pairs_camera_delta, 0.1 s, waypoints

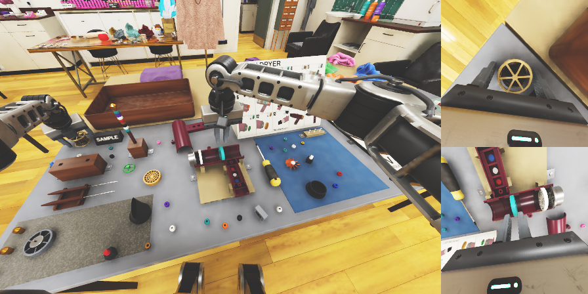R 3 -26 487, 0 68 73, -97 17 -16, 15. L -598 -32 630, -23 46 86, 73 -50 47, 75. Base. Head 1 47. Camera 453, 0 -68 -73

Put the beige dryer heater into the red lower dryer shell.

R: position x=+0 y=+0 z=+0 rotation rx=-0.1 ry=+0.0 rz=+0.0 | L: position x=+0 y=+0 z=-1 rotation rx=+0.1 ry=+0.2 rz=-0.6 grip=-24 | base forward=+0 left=+0 turn_left=+0.0 | head pan=-0.1 tilt=-0.2
